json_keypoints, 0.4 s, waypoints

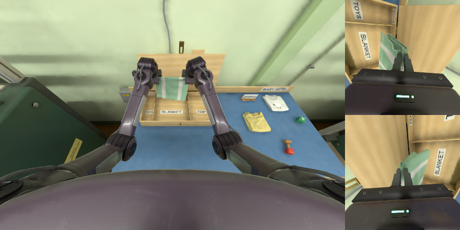R 713 -91 295, 57 7 -82, -82 5 -57, 8. L 713 97 295, 57 -7 -82, 82 5 57, 8. Base. Head 0 57. Camera 128 0 785, 54 0 -84, 0 -100 0
{"right": {"points": [644.0, -99.7, 392.7, 724.4, -91.8, 302.8, 701.5, -90.4, 286.8]}, "left": {"points": [644.5, 106.2, 393.0, 724.5, 98.1, 302.8, 701.7, 96.7, 287.0]}, "base": [0.0, 0.0, 0.000], "head": [-0.001, 1.000]}

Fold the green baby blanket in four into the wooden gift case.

{"right": {"points": [643.7, -99.4, 392.8, 722.2, -91.7, 301.5, 701.6, -90.6, 287.3]}, "left": {"points": [643.5, 106.7, 392.4, 721.9, 98.6, 301.1, 702.0, 97.1, 287.3]}, "base": [-0.2, 0.0, 0.000]}
